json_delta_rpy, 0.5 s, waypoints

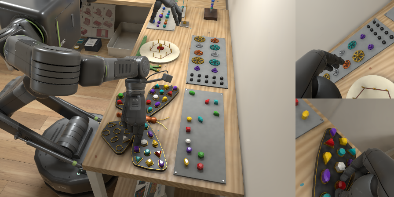R 451 -271 807, 0 0 -100, 17 -98 0, 7, tips 15 31 124, 16 62 126, 7 45 66, -10 42 59, -22 41 54. L 449 231 961, 0 0 -100, -100 0 0, 96, tips 15 12 123, 21 -106 124, 4 -106 125, -13 -107 122, -28 -104 102. Base. Camera 583 -776 1467, -15 71 -69, 98 20 0

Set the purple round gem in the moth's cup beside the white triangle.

{"right": {"position": {"x": -0.1, "y": -0.1, "z": -0.2}, "grip": 0.12, "thumb": {"thumb_x": 0.0, "thumb_y": -3.0, "thumb_z": 0.0}, "index": {"index_x": -1.0, "index_y": 3.7, "index_z": -0.1}, "middle": {"middle_x": -1.0, "middle_y": 1.0, "middle_z": 3.3}, "ring": {"ring_x": 0.0, "ring_y": 0.0, "ring_z": 3.1}, "little": {"little_x": 1.0, "little_y": -2.0, "little_z": 3.0}}, "left": {"position": {"x": -0.1, "y": -0.1, "z": 0.1}}, "base": {"forward": 0.0, "left": -0.1, "turn_left": 0.0}}
